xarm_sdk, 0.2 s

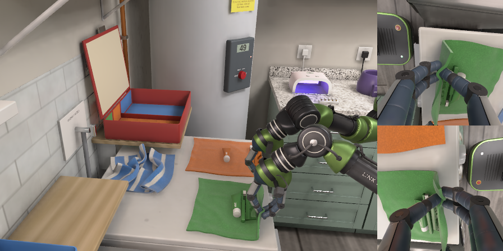R 449 -85 66, 12 0 -99, -99 0 -12, 0, tips 0 -7 142, 12 8 145, -12 9 145. L 451 83 67, 12 -1 -99, 99 -1 12, 0, tips 0 7 145, 12 -6 147, -12 -6 147. Base. Camera 561 791 628, 11 -90 -42, -99 -13 1
right.set_servo_cartesian([448.7, -84.8, 66.4, -173.1, 0.0, -90.0])
right.set_gripper_position(0)
right.move_thumb(0.0, -6.5, 142.0)
right.move_index(11.5, 8.5, 144.8)
right.move_middle(-11.5, 9.3, 145.0)
left.set_servo_cartesian([450.9, 83.4, 66.6, 173.3, 0.3, 89.6])
left.set_gripper_position(0)
left.move_thumb(0.0, 6.8, 145.2)
left.move_index(11.5, -6.1, 147.3)
left.move_middle(-11.5, -6.5, 147.4)
base.move(0.0, 0.0, 0.0)

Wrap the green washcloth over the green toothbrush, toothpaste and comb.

right.set_servo_cartesian([460.6, -84.8, 70.5, -179.7, 0.2, -90.0])
right.move_thumb(0.0, 2.1, 138.0)
right.move_index(11.5, 1.9, 141.7)
right.move_middle(-11.5, 0.2, 141.9)
left.set_servo_cartesian([462.8, 83.1, 71.1, 179.9, 0.1, 89.6])
left.move_thumb(0.0, -8.4, 137.9)
left.move_index(11.5, 7.8, 140.2)
left.move_middle(-11.5, 7.9, 140.5)
base.move(0.1, -0.1, 0.0)
